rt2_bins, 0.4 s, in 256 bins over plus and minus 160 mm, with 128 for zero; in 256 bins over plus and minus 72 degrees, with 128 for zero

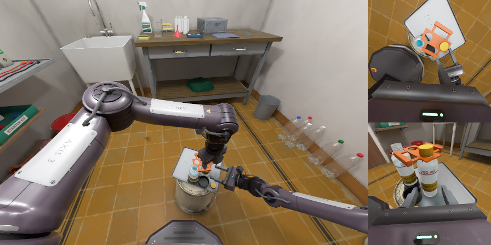R 441 -171 465, 50 77 -40, 84 -55 0, 61. L 406 -113 630, 0 0 -100, 50 -86 0, 42. Base. Camera 136 -2 1149, 72 0 -69, 0 -100 0

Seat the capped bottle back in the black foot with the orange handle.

0 146 156 122 129 128 128 113 128 128 128 128 128 128 159 128 128 128
